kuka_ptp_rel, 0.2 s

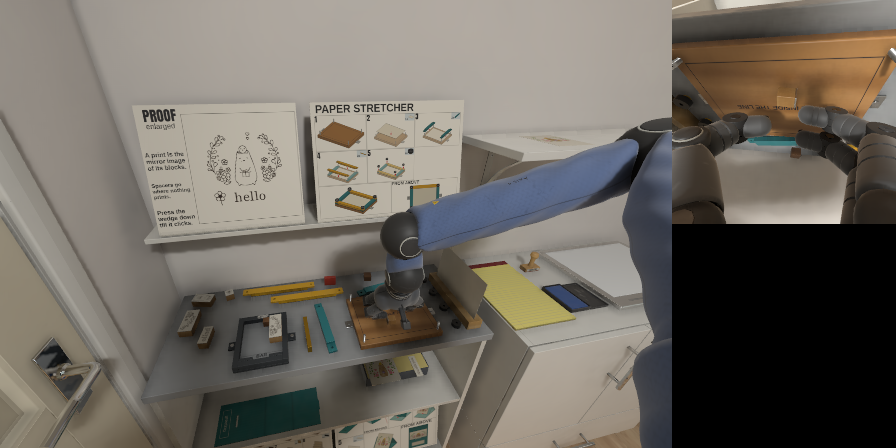R joints 114 51 -123 136 -77 -29 94, 649 -334 58, 45 -19 -87, 23 97 -9, 27, tips 0 -25 159, 15 25 160, -15 24 160. Torso joints 597. Base. Head -16 28. Camera 143 -31 641, 85 -23 -47, -27 -96 0

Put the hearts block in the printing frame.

PTP_REL {A1 0.82, A2 -0.20, A3 0.84, A4 -2.37, A5 0.31, A6 7.28, A7 -15.25}
